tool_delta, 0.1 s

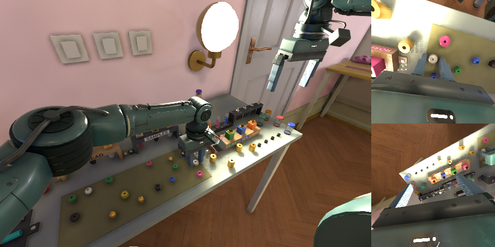R 303 176 436, 0 100 0, -96 0 -30, 110. L 35 430 363, 1 100 0, -86 1 -51, 32. Base. Camera 1208, 0 59 81, 100 0 0

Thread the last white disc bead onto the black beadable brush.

R500500500 L500500500500500500468 B500500500
